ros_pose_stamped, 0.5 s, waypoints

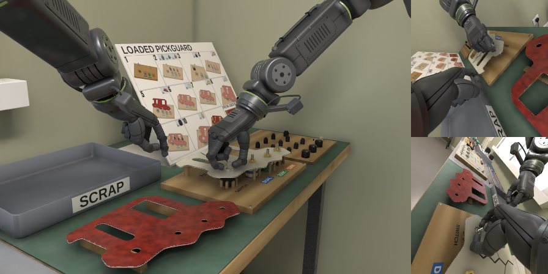R 434 41 30, 1 6 -100, 11 99 6, 9, tips 15 24 90, 15 55 91, 5 36 62, -8 34 55, -18 33 50. L 496 191 66, 13 4 -99, -27 96 0, 0, tips 28 -66 80, 24 -92 102, 5 -33 54, -8 -32 50, -19 -32 46. Base. Camera -68 461 273, 78 -57 -26, -59 -81 1
right_pose: {position: {x: 0.4341, y: 0.0406, z: 0.0298}, orientation: {x: 0.054, y: 0.998, z: 0.030, w: 0.005}}
right_gripper: {position: 0.0089}
right_thumb: {thumb_x: 0.0146, thumb_y: 0.0242, thumb_z: 0.0901}
right_index: {index_x: 0.0146, index_y: 0.0549, index_z: 0.0912}
right_middle: {middle_x: 0.0054, middle_y: 0.0364, middle_z: 0.0619}
right_ring: {ring_x: -0.0084, ring_y: 0.0339, ring_z: 0.0552}
right_little: {little_x: -0.0181, little_y: 0.0326, little_z: 0.0501}
left_pose: {position: {x: 0.4960, y: 0.1908, z: 0.0656}, orientation: {x: -0.134, y: 0.989, z: 0.009, w: 0.068}}
left_gripper: {position: 0.0000}
left_thumb: {thumb_x: 0.0275, thumb_y: -0.0657, thumb_z: 0.0798}
left_index: {index_x: 0.0239, index_y: -0.0924, index_z: 0.1022}
left_middle: {middle_x: 0.0046, middle_y: -0.0333, middle_z: 0.0541}
left_ring: {ring_x: -0.0083, ring_y: -0.0319, ring_z: 0.0496}
left_little: {little_x: -0.0185, little_y: -0.0320, little_z: 0.0459}
base: {forward: 0.0000, left: 0.0000, turn_left: 0.000}

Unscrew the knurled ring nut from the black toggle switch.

right_pose: {position: {x: 0.4293, y: 0.0441, z: 0.0318}, orientation: {x: -0.134, y: 0.991, z: 0.029, w: -0.004}}
right_gripper: {position: 0.0013}
right_thumb: {thumb_x: 0.0155, thumb_y: 0.0302, thumb_z: 0.0879}
right_index: {index_x: 0.0159, index_y: 0.0483, index_z: 0.0885}
right_middle: {middle_x: 0.0055, middle_y: 0.0363, middle_z: 0.0591}
right_ring: {ring_x: -0.0083, ring_y: 0.0338, ring_z: 0.0523}
right_little: {little_x: -0.0177, little_y: 0.0335, little_z: 0.0477}
left_pose: {position: {x: 0.4958, y: 0.1906, z: 0.0654}, orientation: {x: -0.141, y: 0.988, z: 0.011, w: 0.067}}
left_gripper: {position: 0.0003}
left_thumb: {thumb_x: 0.0275, thumb_y: -0.0658, thumb_z: 0.0796}
left_index: {index_x: 0.0238, index_y: -0.0915, index_z: 0.1024}
left_middle: {middle_x: 0.0046, middle_y: -0.0333, middle_z: 0.0540}
left_ring: {ring_x: -0.0084, ring_y: -0.0320, ring_z: 0.0495}
left_little: {little_x: -0.0184, little_y: -0.0316, little_z: 0.0463}
base: {forward: 0.0000, left: 0.0000, turn_left: 0.001}
